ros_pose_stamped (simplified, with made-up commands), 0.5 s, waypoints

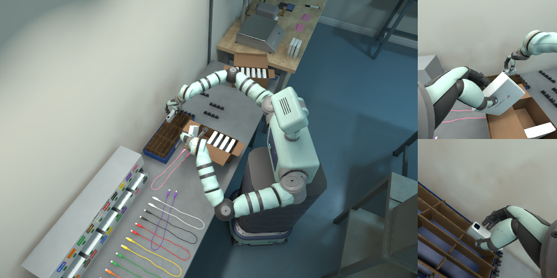R 620 -360 133, 3 17 -99, 87 -50 -6, 33, tips 12 17 105, 20 62 106, 5 62 105. L 509 -97 262, -28 -62 -73, -93 37 4, 18, tips 12 -25 104, 20 -56 105, 5 -55 105. Base. Camera 492 697 1348, -6 -58 -81, -100 5 3
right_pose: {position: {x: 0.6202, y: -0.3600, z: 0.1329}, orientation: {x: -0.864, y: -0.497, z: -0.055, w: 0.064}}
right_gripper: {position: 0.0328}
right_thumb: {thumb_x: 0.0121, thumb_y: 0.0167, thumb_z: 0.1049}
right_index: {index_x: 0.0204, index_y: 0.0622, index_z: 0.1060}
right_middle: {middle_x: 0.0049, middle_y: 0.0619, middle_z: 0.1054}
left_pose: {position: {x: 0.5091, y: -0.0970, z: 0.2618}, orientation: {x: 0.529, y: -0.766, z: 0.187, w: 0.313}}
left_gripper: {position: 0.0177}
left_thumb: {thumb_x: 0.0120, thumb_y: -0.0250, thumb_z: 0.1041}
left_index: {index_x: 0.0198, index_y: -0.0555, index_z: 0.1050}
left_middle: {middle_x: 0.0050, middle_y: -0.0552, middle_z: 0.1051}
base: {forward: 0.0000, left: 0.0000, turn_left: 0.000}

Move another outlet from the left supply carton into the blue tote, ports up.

right_pose: {position: {x: 0.6016, y: -0.2483, z: 0.1767}, orientation: {x: -0.800, y: -0.479, z: -0.261, w: 0.251}}
right_gripper: {position: 0.0330}
right_thumb: {thumb_x: 0.0122, thumb_y: 0.0164, thumb_z: 0.1050}
right_index: {index_x: 0.0204, index_y: 0.0623, index_z: 0.1059}
right_middle: {middle_x: 0.0049, middle_y: 0.0620, middle_z: 0.1053}
left_pose: {position: {x: 0.5737, y: -0.0087, z: 0.2526}, orientation: {x: 0.510, y: -0.616, z: 0.318, w: 0.509}}
left_gripper: {position: 0.0027}
left_thumb: {thumb_x: 0.0128, thumb_y: -0.0391, thumb_z: 0.0995}
left_index: {index_x: 0.0191, index_y: -0.0492, index_z: 0.1033}
left_middle: {middle_x: 0.0047, middle_y: -0.0474, middle_z: 0.1022}
